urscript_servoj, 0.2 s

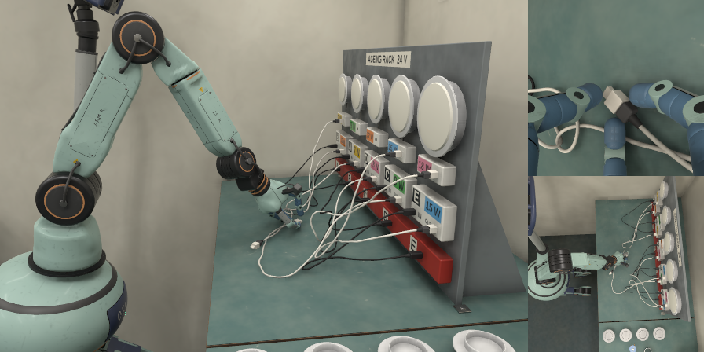R joints -8 13 129 -40 -18 -157, 491 129 820, 60 31 -74, -66 -34 -67, 25, tips 0 -21 147, 18 10 146, -18 9 147. Torso joints 128. Base. Camera 349 -893 1252, 6 96 -29, 100 -7 -4
servoj([-0.1434, 0.2260, 2.2467, -0.6997, -0.3130, -2.7401])
rq_move(209)
set_thumb([0.000, -0.021, 0.147])
set_index([0.018, 0.010, 0.146])
set_middle([-0.018, 0.009, 0.147])
set_torso([0.128])
set_base([0.000, 0.000, 0.0000])

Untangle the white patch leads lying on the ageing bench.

servoj([-0.1432, 0.2283, 2.2451, -0.6984, -0.3134, -2.7416])
rq_move(231)
set_thumb([0.000, -0.014, 0.144])
set_index([0.010, 0.006, 0.142])
set_middle([-0.009, 0.005, 0.142])
